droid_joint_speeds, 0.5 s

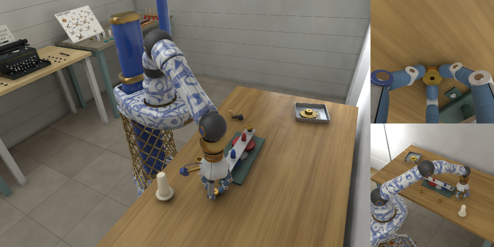R joints 27 53 18 73 -18 57 -132, 611 -159 856, 0 0 -100, -60 80 0, 22, tips 0 -20 145, 17 10 145, -16 9 145. Torso joints 517. Base. Camera 1027 -524 1504, -68 46 -57, 60 79 -8

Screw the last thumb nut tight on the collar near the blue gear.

[0.08, -0.22, 0.27, 0.15, -0.12, 0.15, -0.73, 0.95, 0.000, 0.000, 0.000, 0.000, 0.000, 0.000, 0.000, 0.000, 0.000, 0.000, 0.000, 0.000, 0.000]
